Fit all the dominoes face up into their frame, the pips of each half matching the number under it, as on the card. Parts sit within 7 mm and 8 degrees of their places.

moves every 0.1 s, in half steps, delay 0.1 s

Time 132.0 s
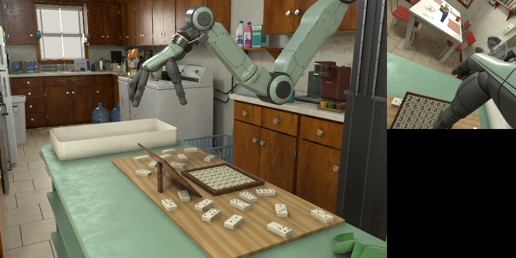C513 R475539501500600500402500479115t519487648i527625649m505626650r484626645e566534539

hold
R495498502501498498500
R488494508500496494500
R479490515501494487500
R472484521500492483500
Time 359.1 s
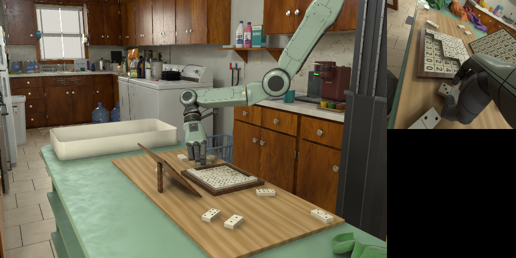C513 R509609568515599500498501400016t522532629i523581630m508553590r487549580e576533576

R500500500t500501500i500499500
Rt500505500i501495500
hold
Ri501495500
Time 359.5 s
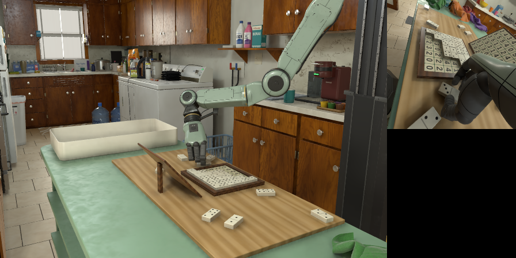C513 R509609568515599500498501400014t522533629i523580630m508553590r487549580e576533576

Ri500495500
Rt500498499i500499499
Rt500500498i500497498m500500497r500500498
Rt500503498m500499496r500500496
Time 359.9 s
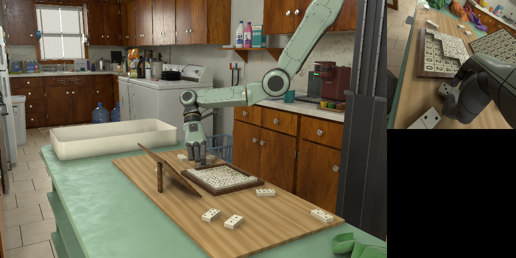C513 R509609568515599500498501400010t522534629i524575630m508553590r487549580e576533576

R500498500
R500484500t500504499i500496499m500500496r500500496
R501470498502502501500m500500496r500500497
R509460488500510500500i501495499m500500496r500500497
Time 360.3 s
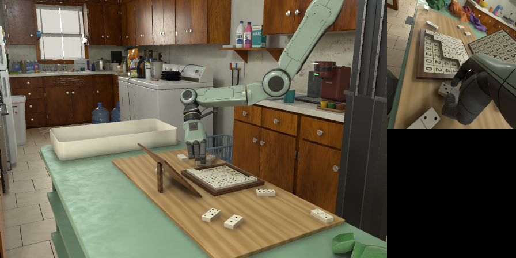C513 R508607568515599501498501400010t522535629i524576630m508552584r487549575e576533576

R517460479500520500500t500504498m500500496r500501497
R522468472500526500500
R526478465500532500500m500500496r500501497
R530486460498536499500
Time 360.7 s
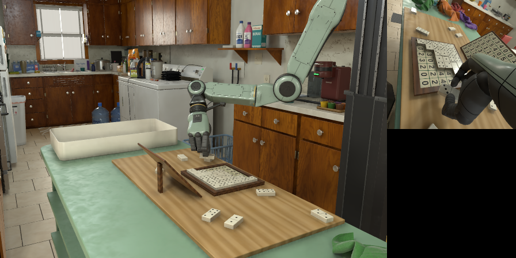C513 R512599563514599499481501402009t522535629i524575631m508553580r487550571e586537573

R532494461498538499500m500501497r500501497
R530498462500538500500
R530500460500536500500
R530500460498536499500m500501499r500501499
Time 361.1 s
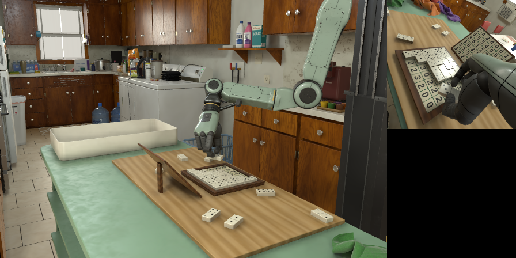C513 R519597554513599495454501411010t522535629i524575631m508553576r487551568e602542568

R532502463498536499500
R532504463499536502500
R530504460499536502500
R530506462500534500500
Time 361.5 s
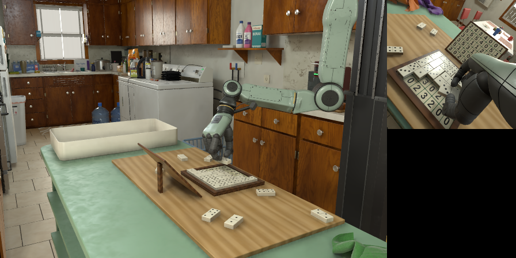C513 R526598545511599491431501428010t522535629i524576631m508554576r487551567e619544564

R526508467500530500500
R522508472499526502500
R518510477499522502500
R515512482500516500500
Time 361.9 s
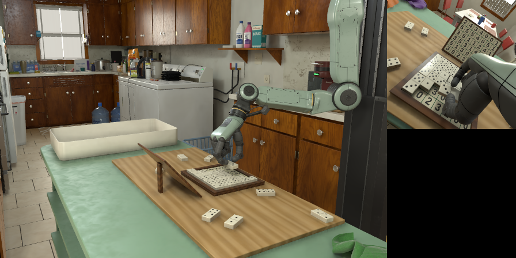C513 R531600538509599488416501445010t522535629i524576631m508554576r487551567e633544563

R511512487500512500500
R505508493
hold
hold
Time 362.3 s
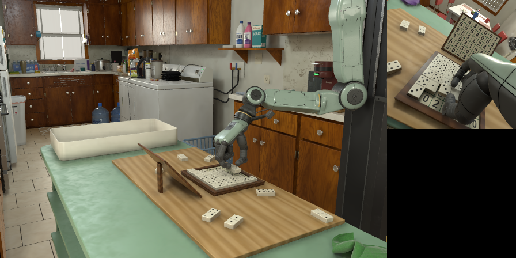C513 R533602535508599488413501451010t522535629i524576631m508554576r487551567e638543564

hold
R501500503496502500500
R501502503494502500500
R502502501492502499500
R501502503492502499500
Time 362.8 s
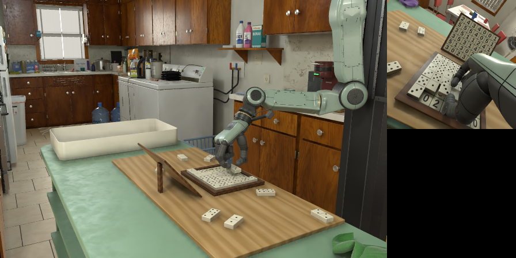C513 R533602536508599485412500452010t522535629i524576631m508554576r487551567e639543564

hold
hold
R500506500t501503499i501494497
R501512498
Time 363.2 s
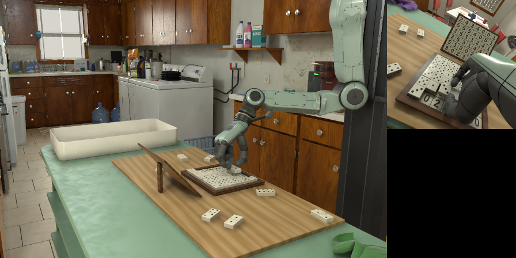C513 R533602536508598481412498453010t522535629i524576631m508554576r487551567e639543563

R498512495
R497510492
R498512495
R501512498
